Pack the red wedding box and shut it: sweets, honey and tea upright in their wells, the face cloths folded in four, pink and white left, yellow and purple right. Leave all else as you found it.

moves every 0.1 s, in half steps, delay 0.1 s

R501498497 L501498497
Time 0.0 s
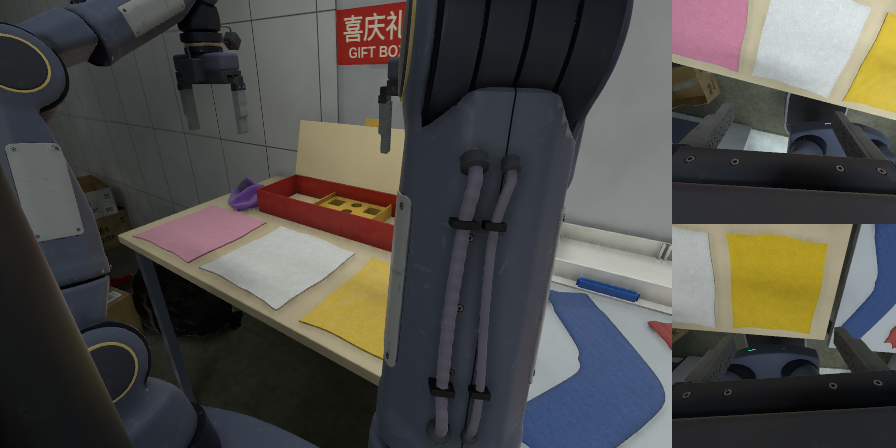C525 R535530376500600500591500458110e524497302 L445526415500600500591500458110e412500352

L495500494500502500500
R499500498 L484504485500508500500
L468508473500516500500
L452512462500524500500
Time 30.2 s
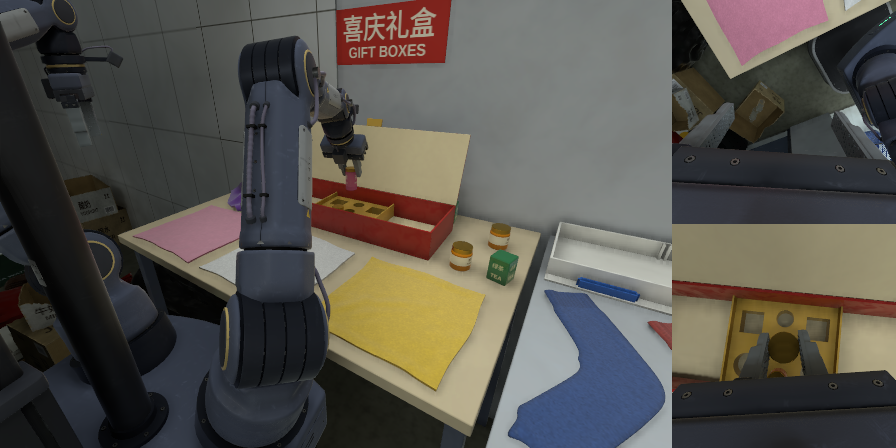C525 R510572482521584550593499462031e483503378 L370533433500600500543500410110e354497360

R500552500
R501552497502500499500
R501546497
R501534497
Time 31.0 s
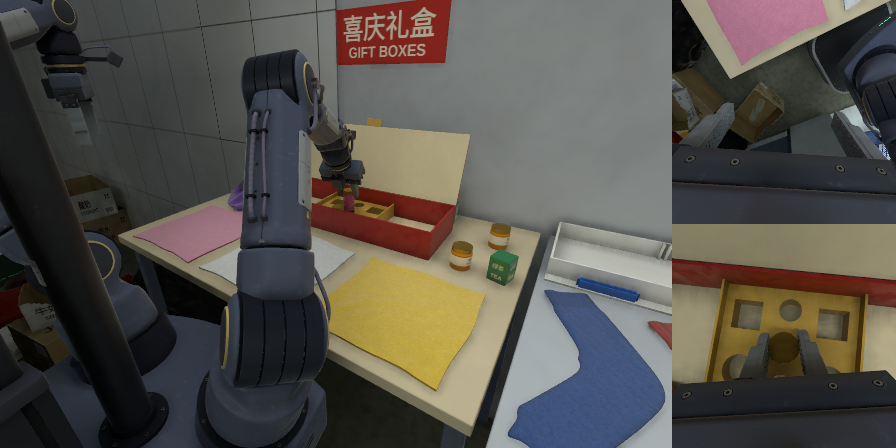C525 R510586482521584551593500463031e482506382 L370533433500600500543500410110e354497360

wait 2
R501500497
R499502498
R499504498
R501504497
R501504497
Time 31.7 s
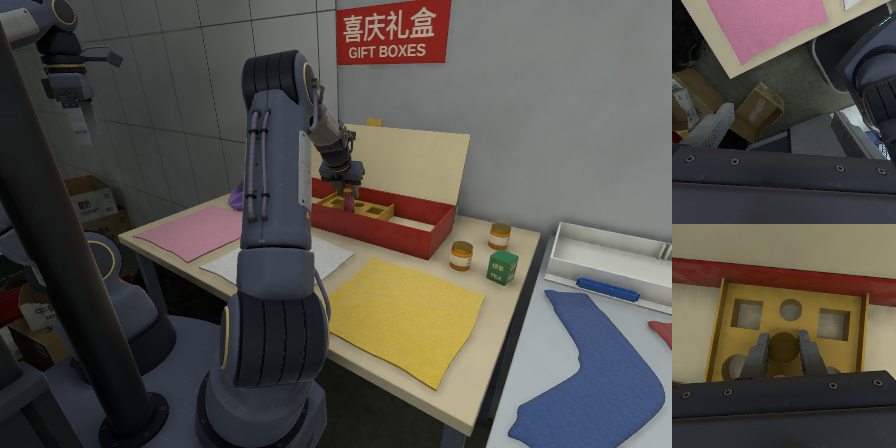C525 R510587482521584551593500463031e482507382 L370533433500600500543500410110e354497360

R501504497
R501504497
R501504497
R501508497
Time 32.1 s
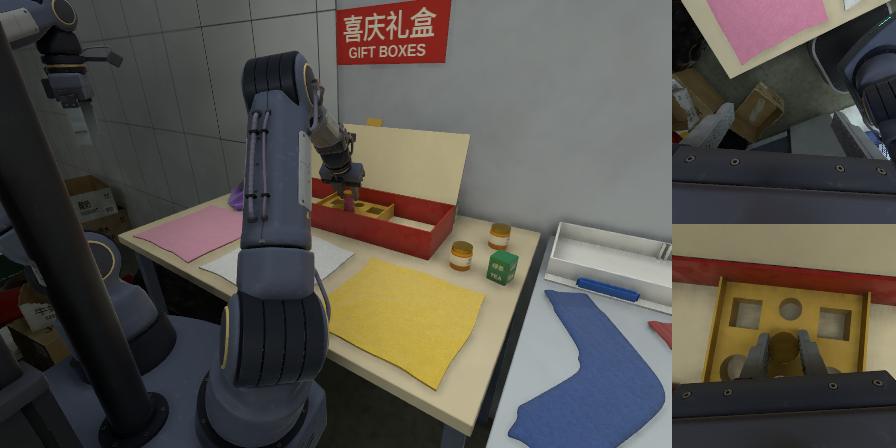C525 R510588482521583551593500463031e482507382 L370533433500600500543500410110e354497360

R501498497
hold
hold
hold
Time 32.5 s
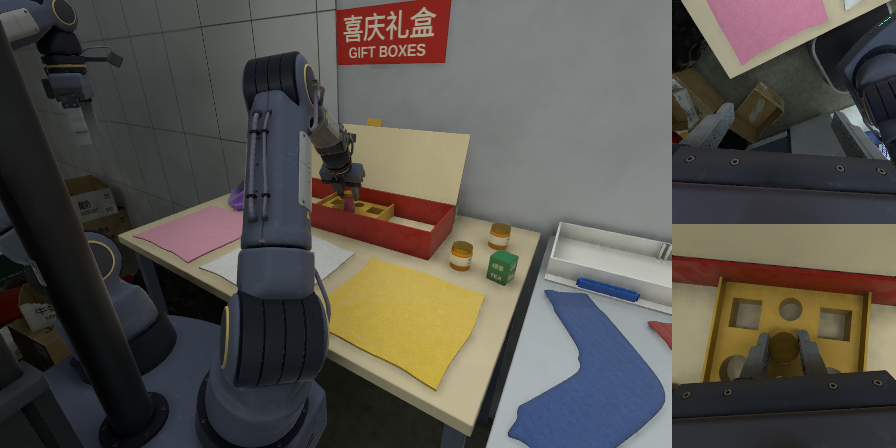C525 R510588482521583551593500463031e482507382 L370533433500600500543500410110e354497360

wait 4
R500498500
R500500500
hold
R501502497500500500500
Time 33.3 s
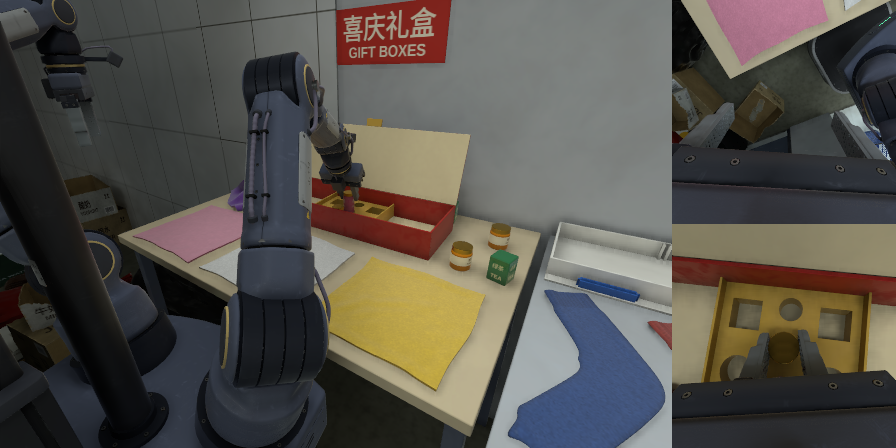C525 R510588482521584551593500463031e482507383 L370533433500600500543500410110e354497360

R501504497
R501506497
R501508497
R501510497
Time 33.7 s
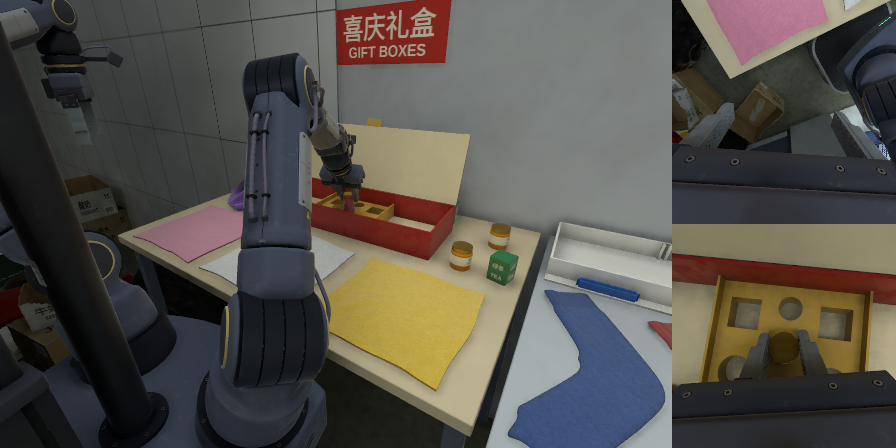C525 R510590482521584551593499463031e482508383 L370533433500600500543500410110e354497360

R499510498
R499510498
R501508497
R501508497
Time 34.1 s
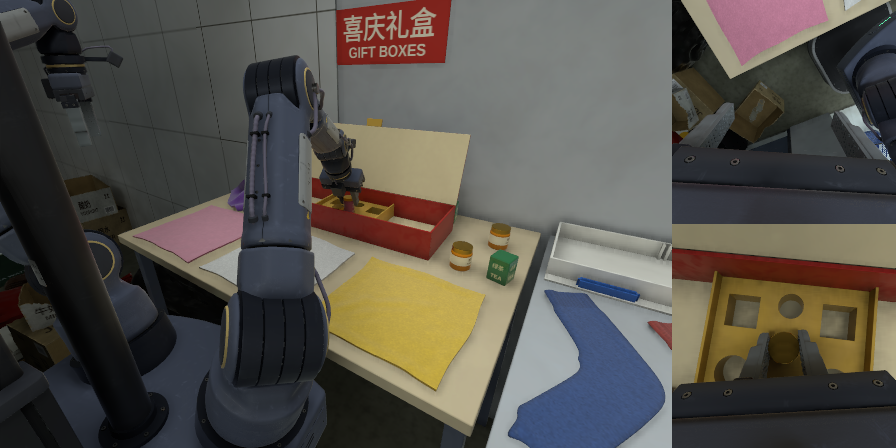C525 R510592482521584551593499463031e482508384 L370533433500600500543500410110e354497360

R501508497
R501508497
R501504497
hold
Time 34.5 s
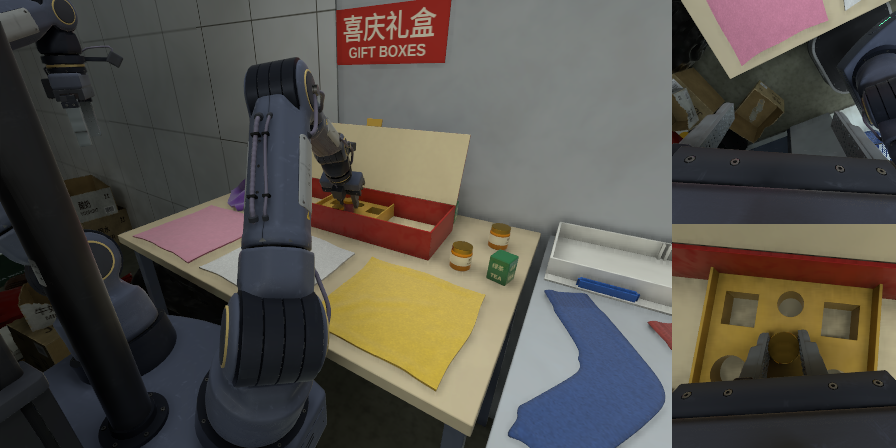C525 R510594482521584551593499463031e482509385 L370533433500600500543500410110e354497360

R501500497
hold
hold
R501500497500500500513
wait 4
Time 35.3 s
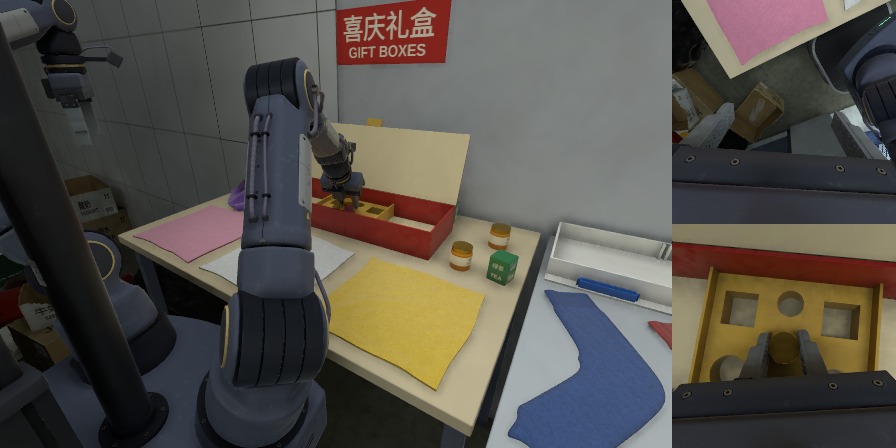C525 R510595482521584551593499463043e482509385 L370533433500600500543500410110e354497360

hold
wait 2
R500488500
R499474498
R501456497
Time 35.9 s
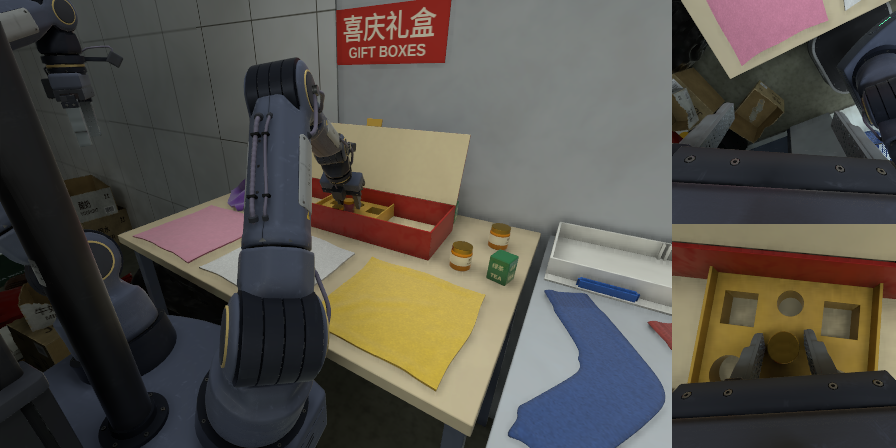C525 R510593482521584551593499463044e482508384 L370533433500600500543500410110e354497360

R501442497500500500503
R499430494
R501420488500500500507
R514428478498502501500
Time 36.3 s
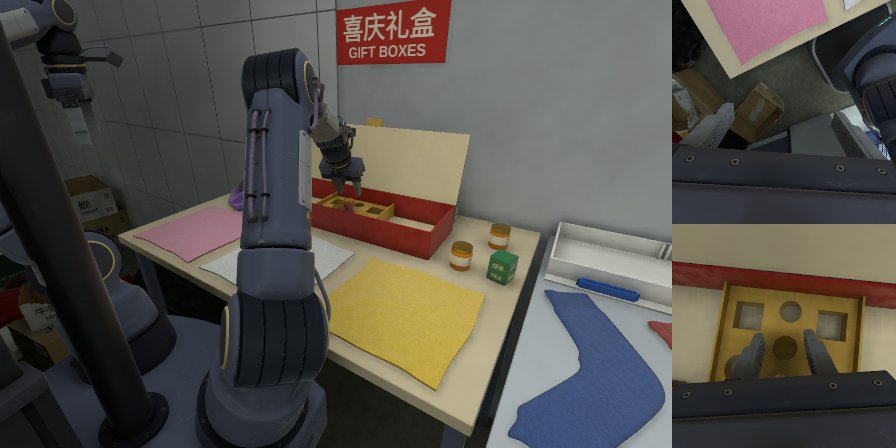C525 R510580482521584551593499463044e483504379 L370533433500600500543500410110e354497360

R534444469496504502508
R561470461494508505500
R580490455492510506500
R590502451492510506500
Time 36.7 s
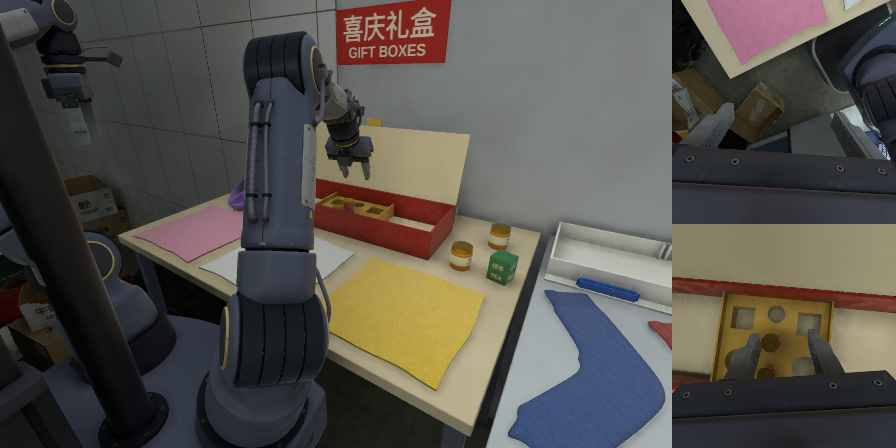C525 R519570475521586547591500459052e489501373 L370533433500600500543500410110e354497360

R593504449492512506504
R593504449492512506500
R592506452491510504500
R596506450491510504500
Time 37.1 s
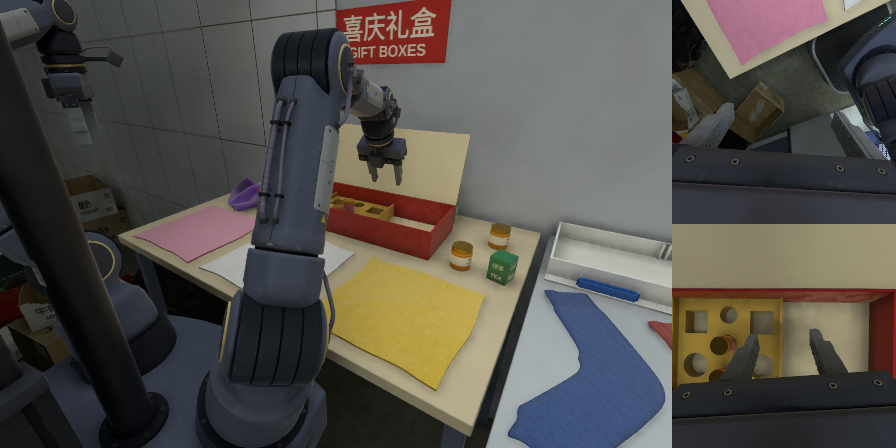C525 R536571466521589540588501452056e497501371 L370533433500600500543500410110e354497360

R595506448492512506504
R593504449492512506500
R593504449492512506500
R590504452492510506500e537520509
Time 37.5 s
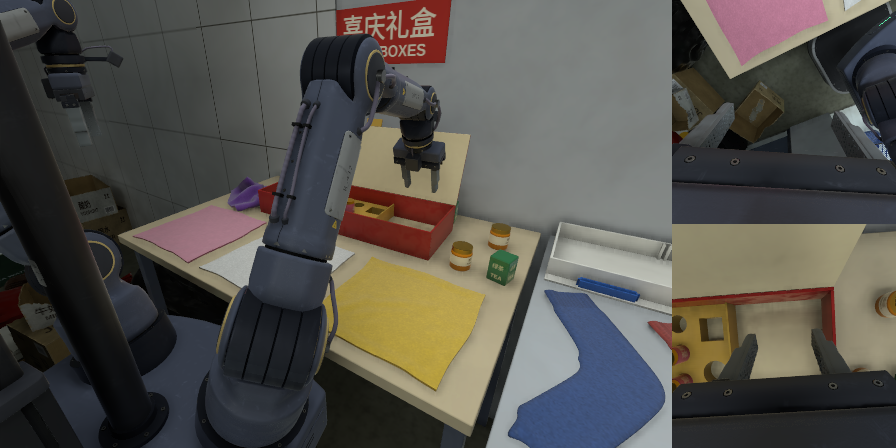C525 R560573454520593532583501444060e508504371 L370533433500600500543500410110e354497360

R595504448491512504504
R593506449491512504500
R590506452493510503500
R587510458493510503500
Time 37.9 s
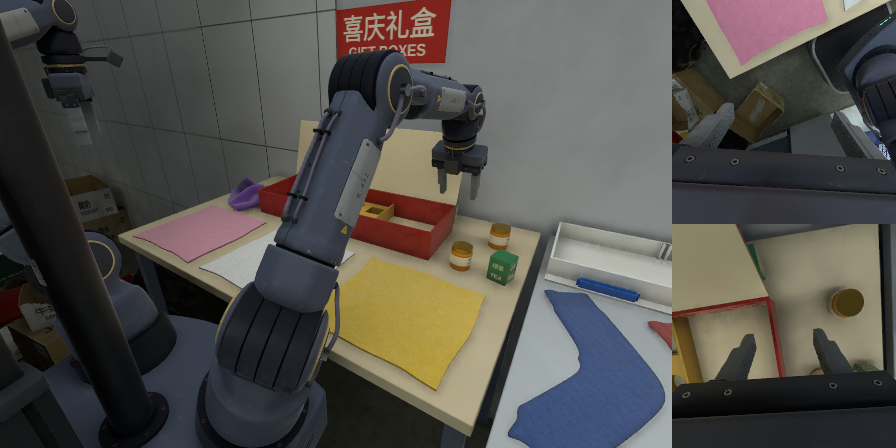C525 R580574444519595524578500437064e518510373 L370533433500600500543500410110e354497359

R578516464494508505500
R567528478
R555538490498502501500
R543544498
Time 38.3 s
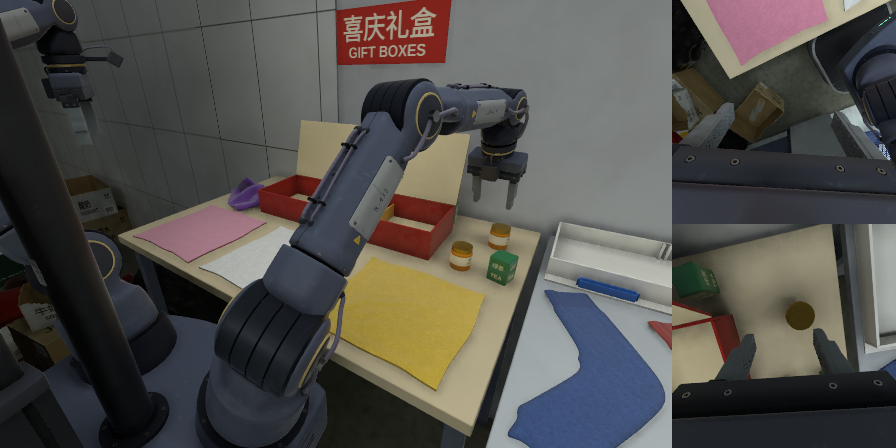C525 R596579438517597519575500434064e528520376 L370533433500600500543500410110e354497359

R531546501
R516544501
R507542501
R502542499
